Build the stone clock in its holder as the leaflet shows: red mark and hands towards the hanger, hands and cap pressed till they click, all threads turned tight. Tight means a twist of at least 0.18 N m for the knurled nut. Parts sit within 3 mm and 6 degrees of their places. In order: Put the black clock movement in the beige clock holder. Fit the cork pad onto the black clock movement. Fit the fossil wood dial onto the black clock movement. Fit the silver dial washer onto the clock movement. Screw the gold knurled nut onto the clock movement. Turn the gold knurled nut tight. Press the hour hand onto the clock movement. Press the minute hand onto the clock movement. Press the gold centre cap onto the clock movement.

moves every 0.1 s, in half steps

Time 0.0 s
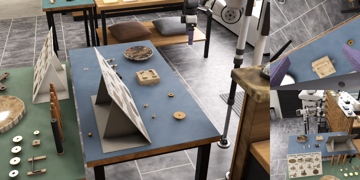C532 R562651610500600499496499400110e549608698

hold
B500503500
B501509500
B503518500
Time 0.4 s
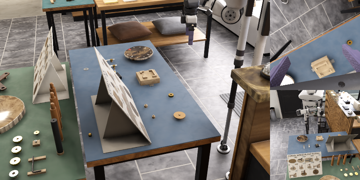C532 R562651609500600499496499400110e548608697

B505527500
B506534500
B506538500
B506539499
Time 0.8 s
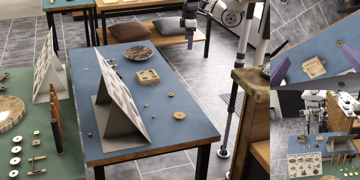C532 R559651594500600499496499400110e546608684

B506538499
B506534500
B505528500
B503519500
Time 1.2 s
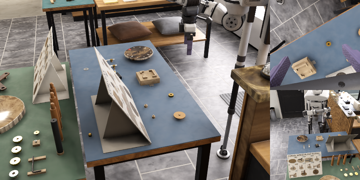C532 R556651581500600500496500400110e543608671

B501510500
hold
hold
hold
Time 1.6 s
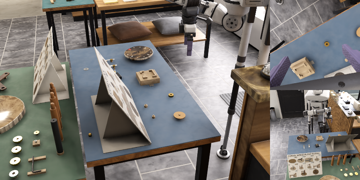C532 R556651580500600499496499400110e543608668

hold
hold
R489504504500504500466
R476510511500508500500
R454518520500516500500
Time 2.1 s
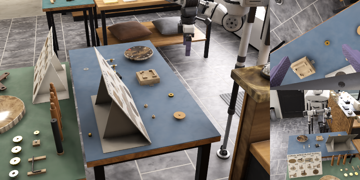C532 R555651580500600499495499400110e543609669

R435524527500522500500
R413532536500530500500
R398538542500536500500
R390540545500538500500
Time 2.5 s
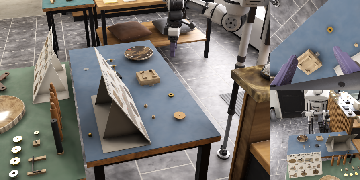C532 R538658587500600499475499403076e545613677

R389540547500538500500
R389542547502538501500
R389542547502540501500
R387542546500540503500
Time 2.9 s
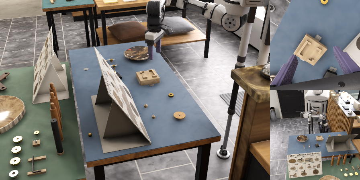C532 R516666597501600500450500413076e546618681

R387540546499538502500
R387542546499538502500
R388542544500538500500
R388542544502540501500
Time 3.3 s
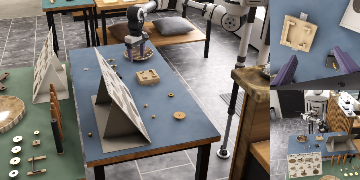C532 R494675606501600499429500430076e545623681

R388540544502538501500
R397538543500536503500
R410532536500530503500
R435524525500522503500
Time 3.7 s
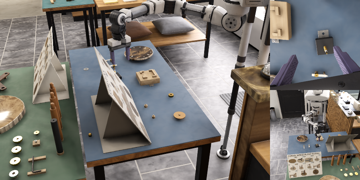C532 R473682615500600500414500449076e541627675

R456514514502514501500
R477508507500508500500
R488504503499504502500
R494502501499502502500
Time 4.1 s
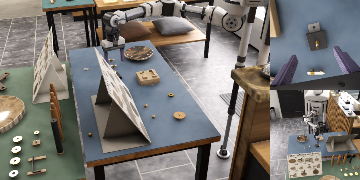C532 R467685618501600500410500456076e540628672

hold
hold
hold
hold
R498508499
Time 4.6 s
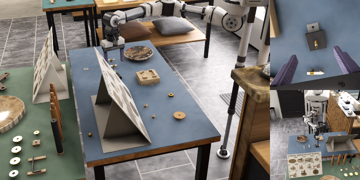C532 R467685618500600500410500456076e540628671

R500522497
R498544493
R499558492
R498566493
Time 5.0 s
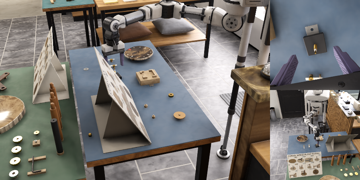C532 R467692617500600500410500456076e539632671

R500562497
R498554499
R500544500
R500532500
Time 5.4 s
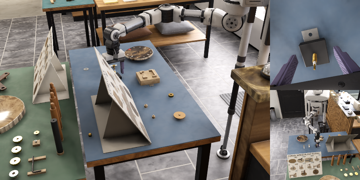C532 R466703616500600500410500456076e539638670

R500522500
R500512500
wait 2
R500500500500500500467
hold
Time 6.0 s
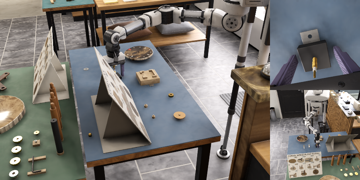C532 R466706616500600500410500456076e539639670

hold
hold
hold
hold
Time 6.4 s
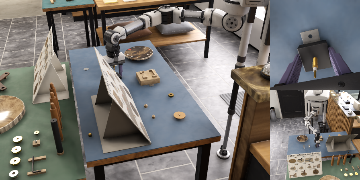C532 R466706616500600500410500456055e539639670

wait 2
R500488500
R500474500
R503446500
R508426499500508500500
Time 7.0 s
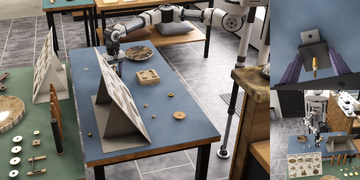C532 R467701616500600500410500456055e539637670

R527418498502530501500
R549430493500556500500
R566458491501574498500
R574484490501584498500
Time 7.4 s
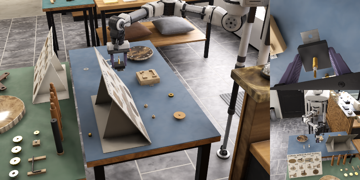C532 R475687615499600500401499487055e542628676

R577500490501586498500
R577502490500586500500
R577504490498586499500e521496537
R577508490498588499500e520498533
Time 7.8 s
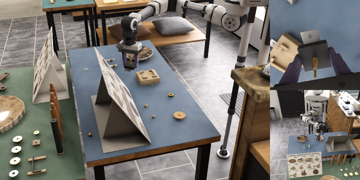C532 R488688613499600501408499538055e546626684

R574510490500588500500e519496531
R573512492501586498500
R567514492501578498500
R559514493500568500500
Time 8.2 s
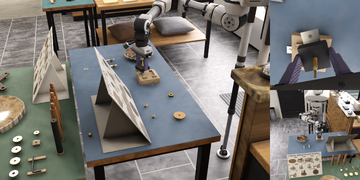C532 R505690611500600500450500587055e549625689

R542510492500548500500
R527506496498532499500
R514504498498518499500
hold
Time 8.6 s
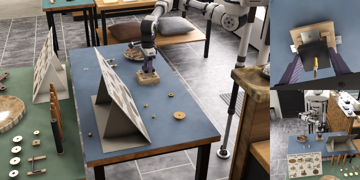C532 R511692610500600500473500596055e551624691

R503500500500502500500
hold
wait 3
R494506501
R492514501
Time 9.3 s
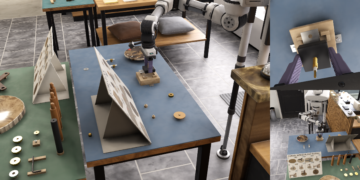C532 R511692610500600500475500597055e551624691

R494518501
R497518500
R499518502
R500518500
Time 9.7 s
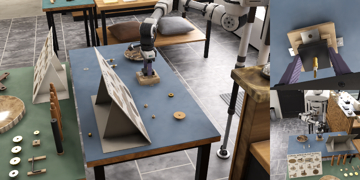C532 R510696610500600500475500597055e550626691

R500516500
R500512500
R500508500
R500506500
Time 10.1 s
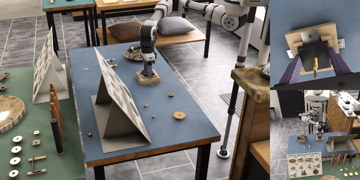C532 R510699610500600500475500597055e550627691

hold
hold
R500502500501500498521
R500500500
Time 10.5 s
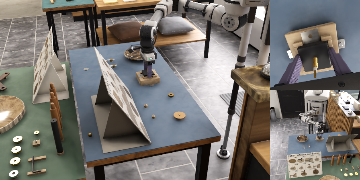C532 R510699610500600500475500597055e550627691

hold
hold
hold
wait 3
R500488500
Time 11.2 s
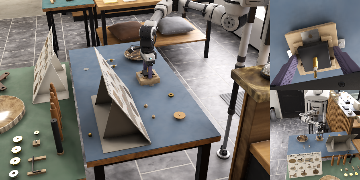C532 R510699610500600500475500597076e550627690

R500470500
R500442500
R502422497
R512418469500492500500
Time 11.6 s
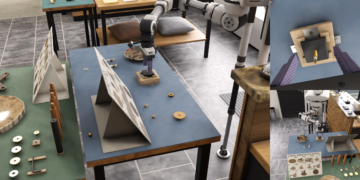C532 R510689610500600500475500597076e551622690

R525434436500482500500
R538468400500474500500
R545498385500470500500
R548514378500468500500
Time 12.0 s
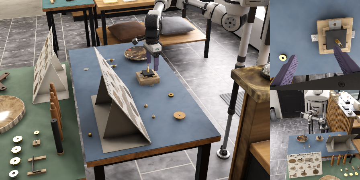C532 R517681593500600500461500592076e545618679

R547516376500466500500
R547516376500466500500
R548518378500468500500e467516390
R548516378500468500500e474520385
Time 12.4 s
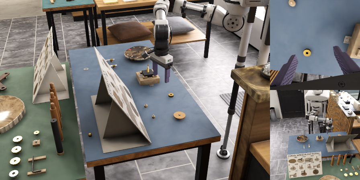C532 R526684568500600501441499580076e537620657

R550516376500468500500
R548516375498468499500
R548516378497468500500
R544514387499468502500
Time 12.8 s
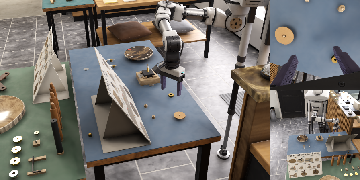C532 R536687543500600500424500565076e534623633

R540512399499472502500
R530510424500480500500
R520508449498486499500
R508504473
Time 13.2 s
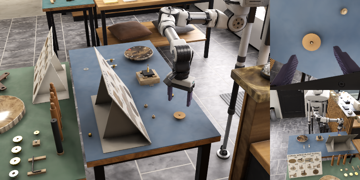C532 R543689527500600501415500552076e537625616

R504500485
hold
hold
hold
R499500502500498500500
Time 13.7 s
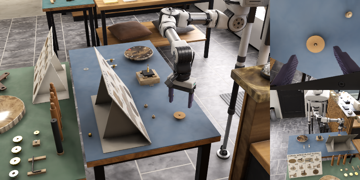C532 R543689525500600500414500552076e537626615

hold
hold
hold
R500512500
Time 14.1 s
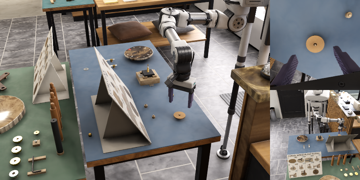C532 R543689525500600500414500551076e537626615

R500524500
R500544500
R498554499
R498556499
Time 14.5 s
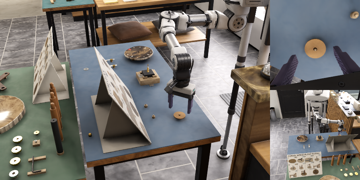C532 R543698525500600500414500551076e537629615

R498548499
R500536500
R500524500
R500512500
